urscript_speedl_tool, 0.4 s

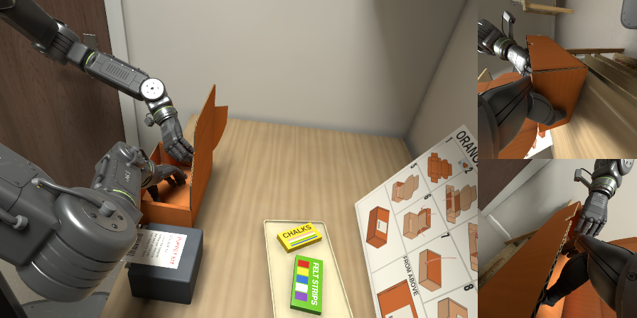R -127 579 598, 38 93 -3, 15 -2 99, 81, tips 12 -9 102, 17 87 105, 3 90 105, -10 90 102, -23 88 86. L -93 562 731, 71 70 -8, 11 0 99, 5, tips 13 -30 104, 17 -48 105, 4 -48 104, -11 -49 102, -23 -49 92. Base. Camera 1442, 4 60 80, 100 -7 0

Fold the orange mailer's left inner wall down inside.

speedl(in_tool([0.001, -0.002, -0.001, 0.00, 0.00, 0.00]), a=5) # right
rq_move(36) # right
set_thumb([0.000, 0.000, 0.000]) # right
set_index([0.004, -0.002, 0.000]) # right
set_middle([0.000, 0.000, 0.000]) # right
set_ring([0.000, 0.000, 0.000]) # right
set_little([0.000, 0.000, 0.000]) # right
speedl(in_tool([0.007, -0.002, 0.004, 0.00, 0.00, 0.00]), a=5) # left
rq_move(255) # left
set_thumb([0.003, -0.001, -0.002]) # left
set_index([0.000, 0.000, 0.000]) # left
set_middle([0.000, -0.006, 0.003]) # left
set_ring([0.001, -0.003, 0.000]) # left
set_little([0.001, 0.003, -0.002]) # left
set_base([0.000, 0.000, 0.000])
